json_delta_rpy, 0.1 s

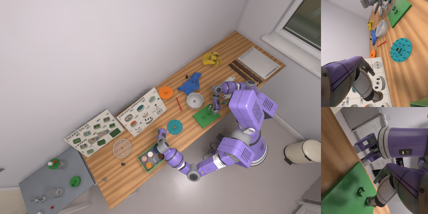R 300 -128 76, 22 55 -80, -93 36 -1, 27, tips 15 18 124, 15 76 125, 7 43 74, -10 40 66. L 566 335 188, 58 11 -81, -18 98 0, 35, tips 15 -13 124, 15 -81 125, 6 -44 74, -10 -40 66. Base. Camera 283 511 1471, 29 -27 -92, -81 -57 -9

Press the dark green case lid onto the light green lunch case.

{}
